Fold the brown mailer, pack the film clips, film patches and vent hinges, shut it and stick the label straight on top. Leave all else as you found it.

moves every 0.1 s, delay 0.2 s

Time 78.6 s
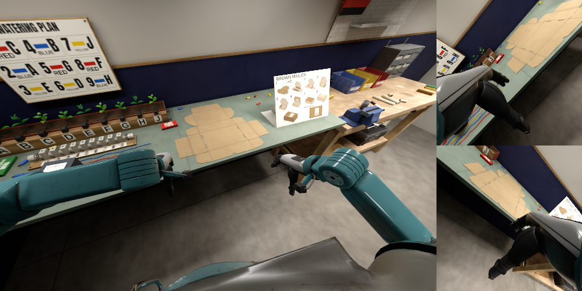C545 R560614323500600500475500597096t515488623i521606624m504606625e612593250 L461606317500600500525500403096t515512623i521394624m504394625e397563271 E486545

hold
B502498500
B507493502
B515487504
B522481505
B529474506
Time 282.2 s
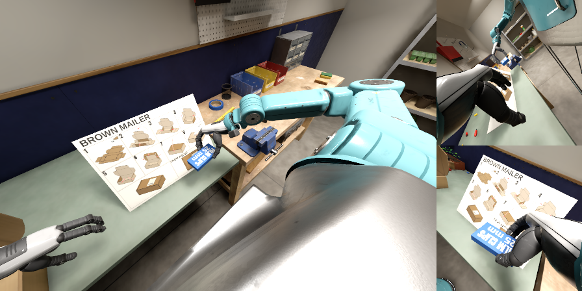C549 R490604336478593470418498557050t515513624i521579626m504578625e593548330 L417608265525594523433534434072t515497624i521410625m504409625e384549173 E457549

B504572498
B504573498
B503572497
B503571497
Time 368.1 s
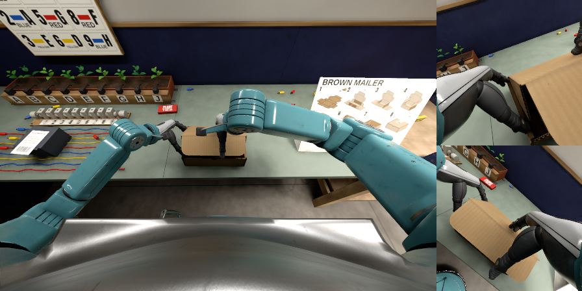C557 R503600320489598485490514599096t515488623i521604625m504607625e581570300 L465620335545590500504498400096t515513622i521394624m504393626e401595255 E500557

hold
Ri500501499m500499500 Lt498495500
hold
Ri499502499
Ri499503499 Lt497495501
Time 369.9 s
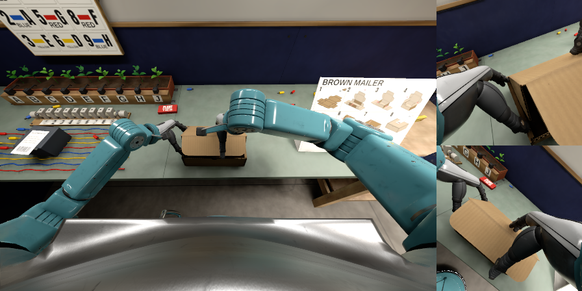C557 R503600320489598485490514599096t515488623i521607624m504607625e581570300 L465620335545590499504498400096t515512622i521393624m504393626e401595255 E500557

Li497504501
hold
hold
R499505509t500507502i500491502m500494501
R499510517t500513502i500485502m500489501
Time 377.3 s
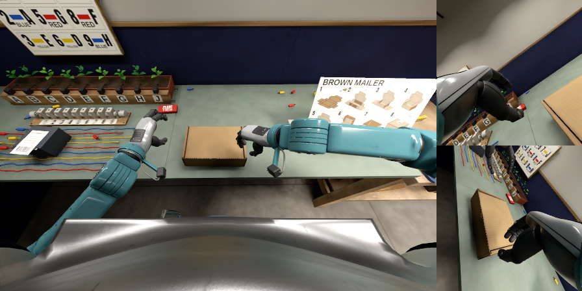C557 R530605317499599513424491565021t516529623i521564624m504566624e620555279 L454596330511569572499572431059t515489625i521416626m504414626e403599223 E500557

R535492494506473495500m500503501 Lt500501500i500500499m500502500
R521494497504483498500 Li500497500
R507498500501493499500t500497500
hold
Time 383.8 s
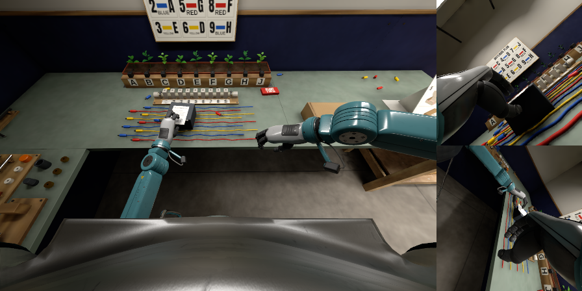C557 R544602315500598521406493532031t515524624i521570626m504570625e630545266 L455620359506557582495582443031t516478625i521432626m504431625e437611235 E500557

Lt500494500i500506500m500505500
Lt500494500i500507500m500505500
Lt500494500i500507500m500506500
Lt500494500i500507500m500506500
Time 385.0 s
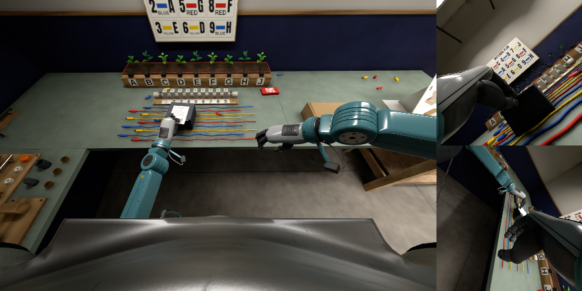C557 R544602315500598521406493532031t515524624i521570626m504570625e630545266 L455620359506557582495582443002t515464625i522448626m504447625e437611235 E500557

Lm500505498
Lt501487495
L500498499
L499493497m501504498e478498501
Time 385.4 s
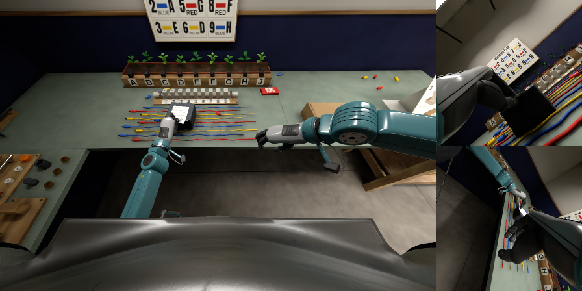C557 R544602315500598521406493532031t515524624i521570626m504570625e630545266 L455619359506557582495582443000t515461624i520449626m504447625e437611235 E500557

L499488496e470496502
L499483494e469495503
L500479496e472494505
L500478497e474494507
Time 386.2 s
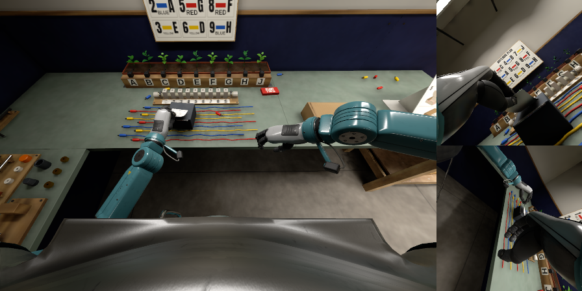C557 R544602315500598521406493532031t515524624i521570626m504570625e630545266 L455604355506558581495582443000t515460623i520450625m505448624e416606238 E500557

L498476463e481492477
L499488456e489494463
L499498452e497494452
L499503454e502493450
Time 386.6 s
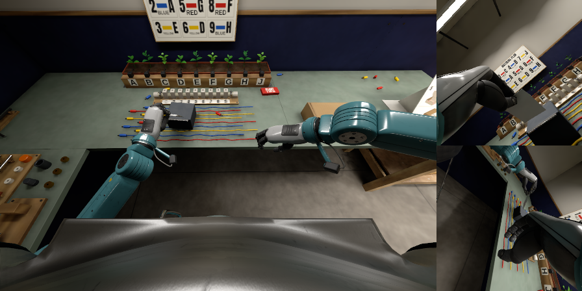C557 R544602315500598521406493532031t515524624i521570626m504570625e630545266 L454594340507558581495582442000t515460623i520450625m505448624e408603229 E500557

L500503471
hold
hold
hold
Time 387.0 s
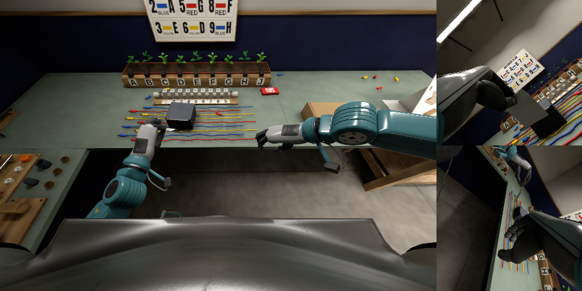C557 R544602315500598521406493532031t515524624i521570626m504570625e630545266 L454594328506557582495582443000t515460623i520450625m505448624e409601216 E500557

hold
B501496500
B502489500
B503482500
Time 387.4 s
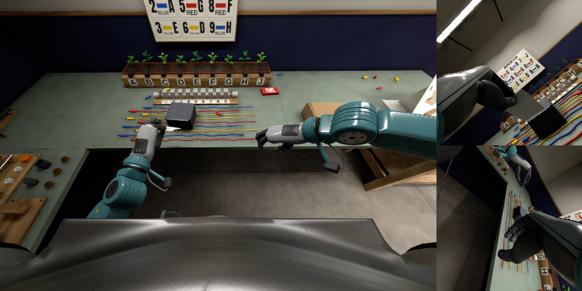C557 R544602315500598521406493532031t515524624i521570626m504570625e631545266 L454595328506557582495582443000t515460623i520450625m505448624e409601216 E500557

L502500500 B504475500
B506468500
B507462500
B508456499
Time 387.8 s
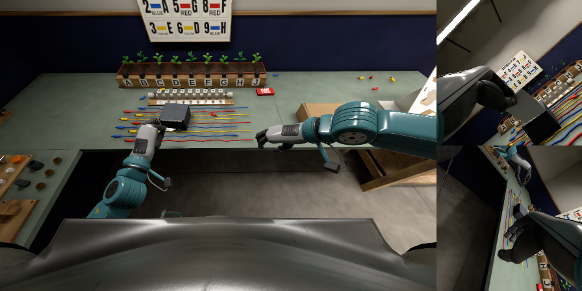C557 R544602315500598521406493532031t515524624i521570626m504570625e630545266 L454595328506557582495582443000t515460623i520450625m505448624e409601216 E500557

B508450499
B509445500
B510442500
B511438500
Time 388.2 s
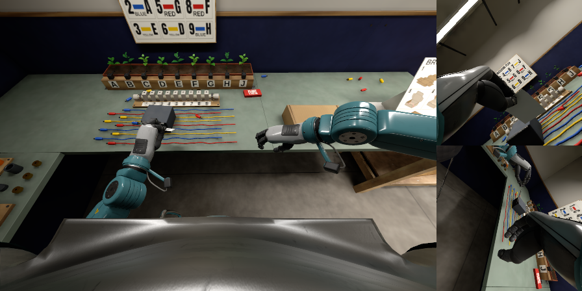C557 R544602315500598521406493532031t515524624i521570626m504570625e630545266 L454595328506557582495582443000t515460623i520450625m505448624e409601216 E500557

B512435499
B512433499
B512431500
B512430500
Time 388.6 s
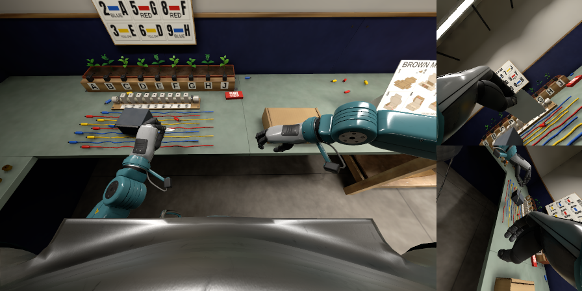C557 R544602315500598521406493532031t515524624i521570626m504570625e630545266 L454595328506558582495582443000t515460623i520450625m505448624e409601216 E500557

B512431500
B512432499
B512434499
B511436500
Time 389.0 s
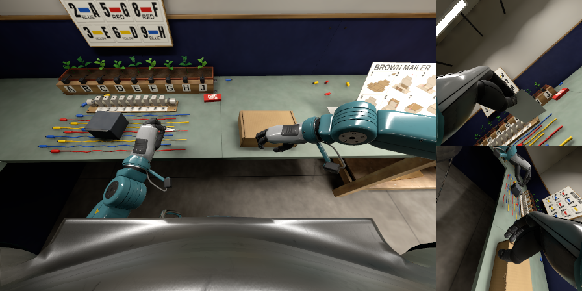C557 R544602315500598521406493532031t515524624i521570626m504570625e630545266 L454595328506558582495582443000t515460623i520450625m505448624e409601216 E500557

Lt502489496i500511495m500504497 B511439500
B510443500
B509447499
B508452499
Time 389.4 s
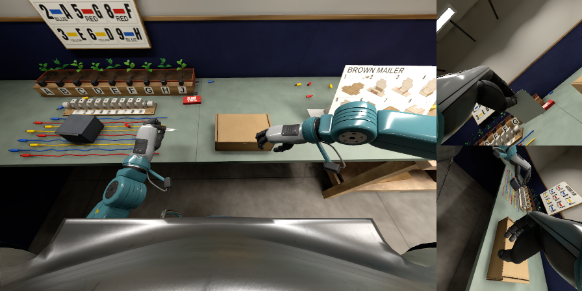C557 R544602315500598521406493532031t515524624i521570626m504570625e630545266 L454595328506558582495582443000t515460623i520450625m504448624e408601216 E500557

B508458500
B507465500
B505471500
B503478500
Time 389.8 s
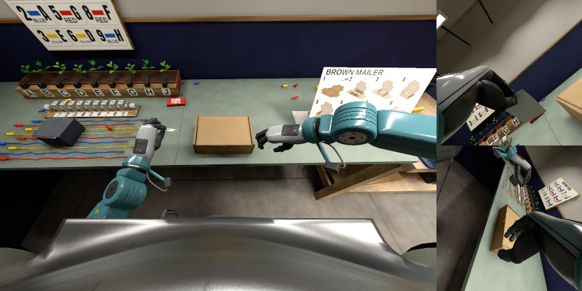C557 R544602315500598521406493532031t515524624i521570626m504570625e630545266 L454595328506558582495582443000t515460623i521450625m504448624e408601216 E500557

B502485500
B502492500
hold
hold
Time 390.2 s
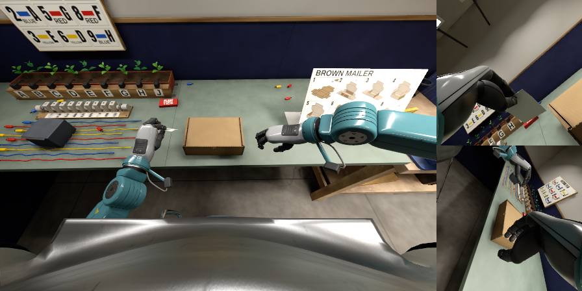C557 R544602315500598521406493532031t515524624i521570626m504570625e630545266 L454595328506557582495582443000t515460623i521450625m504448624e408601216 E500557

hold
hold
hold
hold
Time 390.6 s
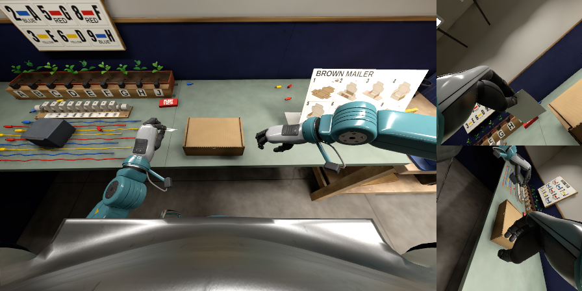C557 R544602315500598521406493532031t515524624i521570626m504570625e630545266 L454595328506557582495582443000t515460623i521450625m504448624e409601216 E500557

hold
hold
R493503520500495499500 L523501509500499500500
R487505541500491498500 L546502518500497500500
R484506552500489498500 L557501523500497500500e556524532
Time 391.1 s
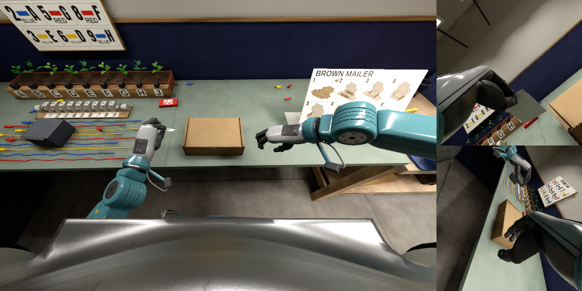C557 R544602315500598521406493532031t515524624i521570626m504570625e630545266 L454595328506558582495582443000t515460623i521450625m504448624e409601216 E500557

R484506552500489498500 L558500522500498500500e544515539
R483505549501489497500 L557500520500498500500e531508549
R483505549501489497500 L556501520500497500500e524502556
R484506551501488497500 L556501521500497500500e531498550
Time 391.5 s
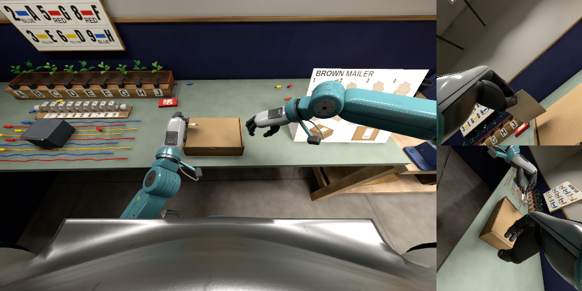C557 R536605337500598520401496516031t515524624i521570626m504570625e616547286 L478595337502557582498582443000t515460623i521450625m504448624e431610234 E500557

R485506548501489498500 L552501520500498500500e540496535
R491504529501494499500 L534500511
R497501510 L512500503
Li499510496m500503499
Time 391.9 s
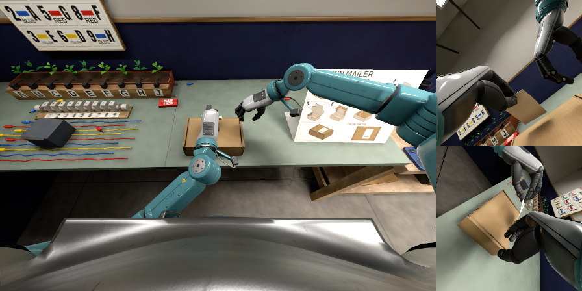C557 R529607356499598520400499500031t515524624i521570626m504570625e601550298 L501596346499557582500582443000t515460623i521450625m504448624e445609249 E500557

hold
hold
hold
L500507497500498497500
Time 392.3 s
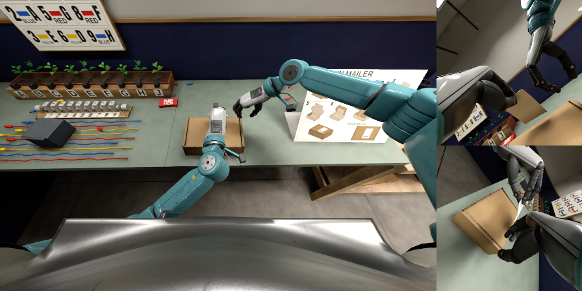C557 R529607357500598521400500500031t515524624i521570626m504570625e601550298 L502596346499557582500582443000t515460623i520450625m504448624e446609250 E500557

L499514495500496494500
L500517492500497495500
L500516490500498497500
L500516489501499499500
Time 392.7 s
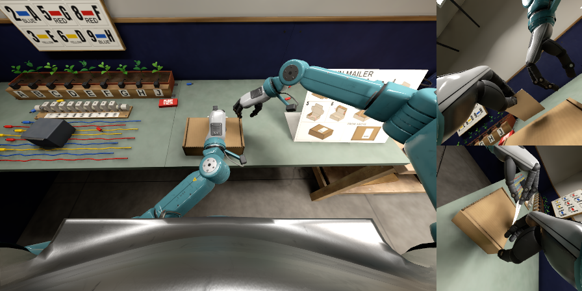C557 R529607358500598521400500500031t515524624i521570626m504570625e601550298 L502599345499557582506582443000t515460623i520450625m504448624e446610247 E500557

L500515489
L500516489501500500500
L500517490501500500500
L500517492502500500500
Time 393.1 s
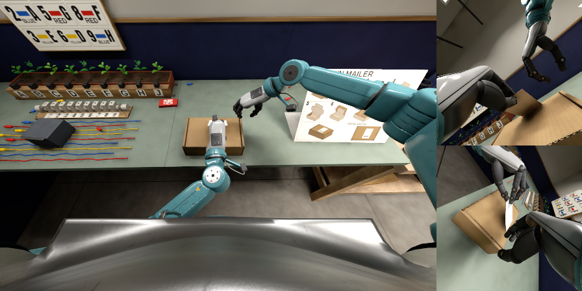C557 R529607358500598521400500500031t515524624i521570626m504570625e601550298 L502606340499556583508582444000t515460623i520450625m504448624e445610243 E500557

L500518494502500500500
L500517495502500500500
L500514496
L500508498
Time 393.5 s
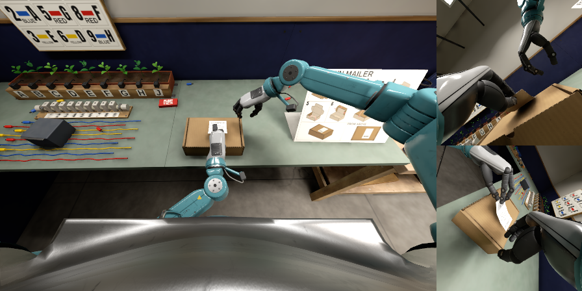C557 R529607358500598521400500500031t515524624i521570626m504570625e601550298 L502613337499554584508584446000t515460623i520450625m504448624e443610241 E500557

hold
hold
hold
R486502495
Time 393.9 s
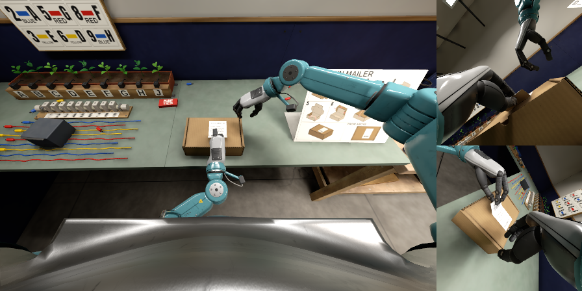C557 R529607358500598521400500500031t515524624i521570626m504570625e601550298 L502616336499553585508584447000t515460623i520450625m504448624e443610241 E500557

R471504491
R464504489
R465504489
R466505489
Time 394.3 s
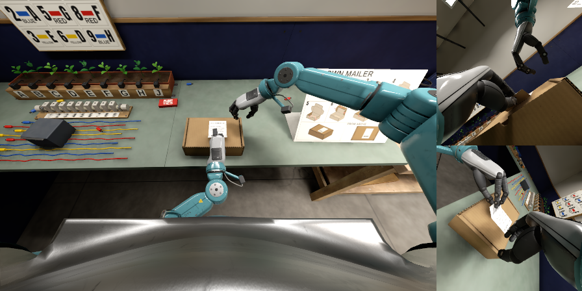C557 R522609355500598521400500500031t515524624i521570626m504570625e596551300 L502616336499553585508584447000t515460623i520450625m504448624e443610241 E500557

R466507489500499500500e480500509
R467512490
R471515492
R482515495
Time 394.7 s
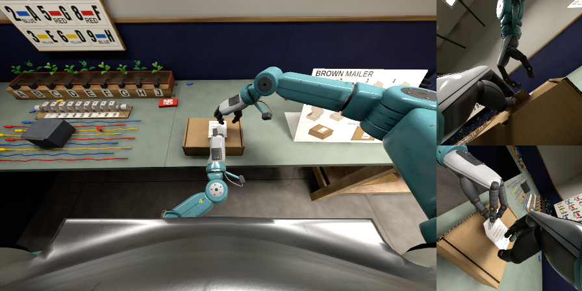C557 R507611351500598521400500499031t515524624i521570626m504570625e588552304 L502616336499553585508584447000t515460623i520450625m504448624e443610241 E500557

R494512498
R500510500
R500509500
hold
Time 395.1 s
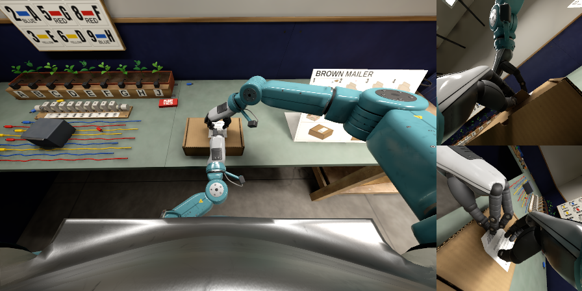C557 R501617349500598521400500499031t515524624i521570626m504570625e584555304 L502616336499553585508584447000t515460623i520450625m504448624e443610241 E500557

R501504499
Lt501490496i500511495m500504498
Ri501503500
hold
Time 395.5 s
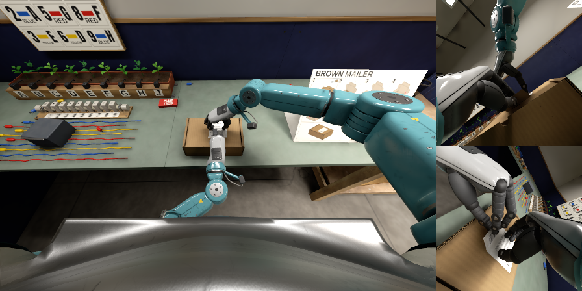C557 R501618349499598521400499499031t515524624i521568625m504570625e584556304 L502616336499553585508584447000t515460623i520450625m504448624e443610241 E500557

Li500509496
Ri501503501 Lt501492498i500507497m500502499
Lt500497499i500502499m500501499
L500499500t500501500i499500500m500499500
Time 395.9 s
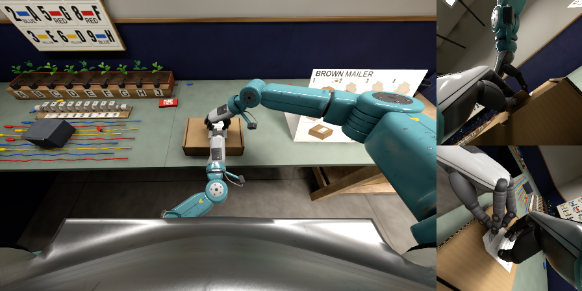C557 R501618349499598521400499499031t515524624i521569625m504570625e584556304 L502616336499553585508584447000t515461623i522451625m504448624e443610241 E500557

R501504499 L500498500t500501500i500499500m500499500
Ri500504501 Lt500502500i500498500m500498500
L500498500t500502500i499497500m500497500
L500498500t500506500i499492500m500493500
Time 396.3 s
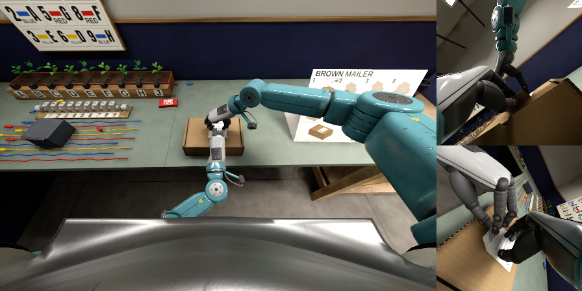C557 R501618349499598521400499499031t515524624i521569625m504570625e584556304 L502616336499553585508584447000t515463624i521450625m504447624e443610241 E500557

L500497500t500511500i500486500m500489501
L500498499t501512500
Ri501504501 L500498495t501510500m500494501
Ri501505501 L500499490
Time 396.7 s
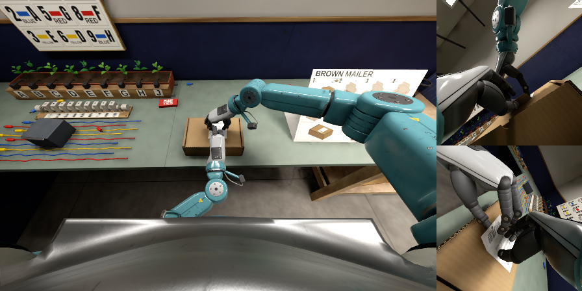C557 R501618349499598521400499499031t515524624i521569625m504570625e584556304 L502615336499553585508584447022t514474624i521437625m504437625e443610241 E500557

L500499487
L501498487
L501498487500500500500t501500499
L501499488
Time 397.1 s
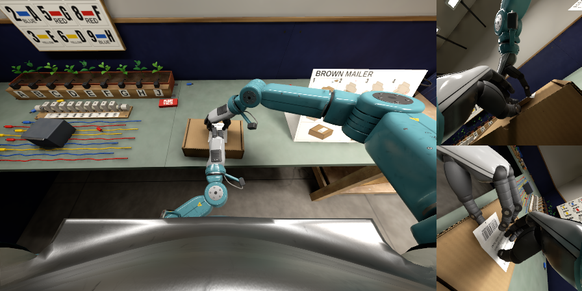C557 R501618349499598521400499499032t515524624i522572626m504570625e584556304 L501614332499553585508584447029t515479624i521435625m504435625e442611238 E500557

Ri499501500 Lt501498500
Ri499500500 Lt501497500
L500500498
Ri499499500 Lt501497500
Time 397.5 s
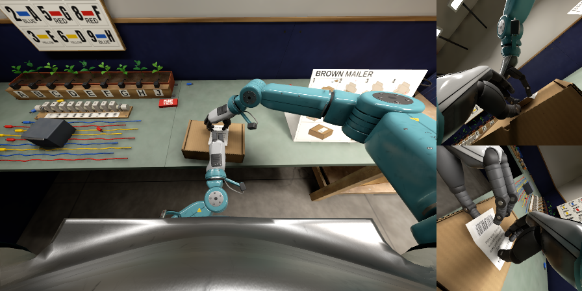C557 R501618349499598521400499499033t515524624i521573626m504570625e584556304 L502614330499553585508585447028t515478624i521435625m504435625e442611236 E500557

R502503501t500503500i500498500m500499500 Lt500497500
R502497503500501499500t501507499i500495499m500498500
R503492507500502499500t501510498i500493499m500497499 L501499500
R503491512500504500500t500497500i500499500m500501500
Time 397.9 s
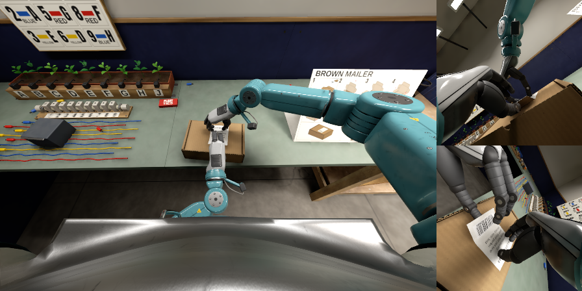C557 R501618349500598521400500499029t515526624i521571625m504569625e584555304 L502614329499553585508585447025t516475624i521435625m504435625e442611236 E500557

R504495515500505500500t499494501 L500498500
R505498518500505500500
R505500518500505500500
R503504511 L500499500
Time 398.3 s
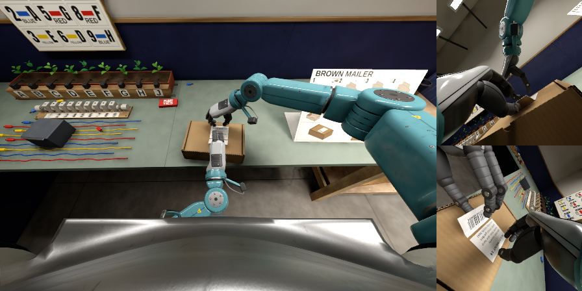C557 R503615355501598520400500506030t515525624i521569625m504570625e583554305 L502613329499553585508584447025t516474624i521435625m504435625e442611236 E500557

R501508504 L500498500t499500500
R500509500 Lt499500501
R500509500 L500499500
R500506500e500499500
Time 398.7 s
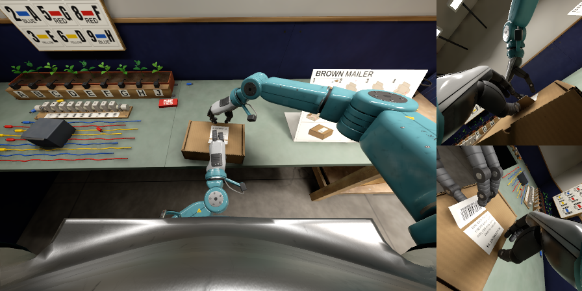C557 R503618358501598520400500508031t515524624i521569625m504570625e582556305 L502613329499553585508584447025t515475624i521435625m504435625e442611236 E500557

hold
Ri500502501 L499500499
Ri500503501 L499500496
L499500494t499500499
